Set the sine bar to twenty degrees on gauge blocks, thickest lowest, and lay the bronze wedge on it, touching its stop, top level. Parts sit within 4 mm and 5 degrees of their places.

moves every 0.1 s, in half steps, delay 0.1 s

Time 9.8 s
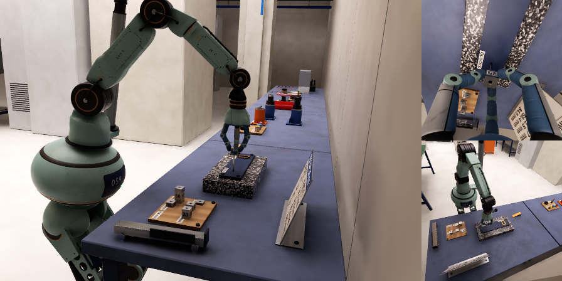C515 R526590560499600500586501449025t500479646i518510646m483510646e456476563

R500530500
R500536500
R500536500
R500538500
R500536500
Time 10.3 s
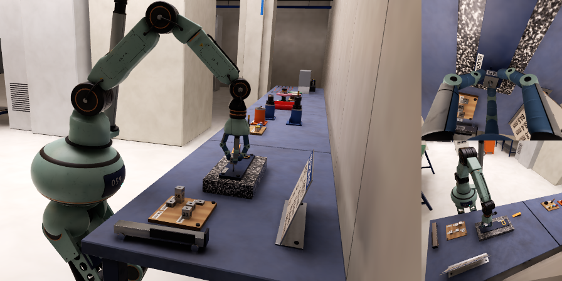C515 R526599559498600500586501449025t500479646i518510646m483510646e460480563

R500532500
R500524500
R500514500
hold
hold
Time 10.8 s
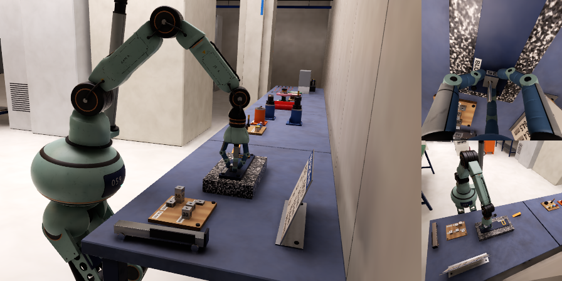C515 R526606559498600500586501449025t500479646i518510646m483510646e464483563

R500500500
hold
Rt500504498i494497498m505497498
Rt500501499i498499499m502499499
Rt500499500i501501500m499501500
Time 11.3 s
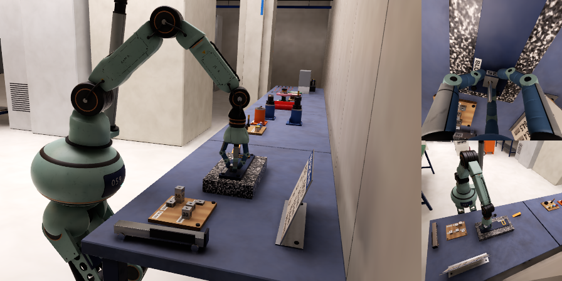C515 R526606559498600500586501449025t500479646i518510646m483510646e464483563

Rt500497500i503502500m497502500
Rt500497500
Ri502501500
Rm498501500
R500488500i501501500
R500470500t500499500
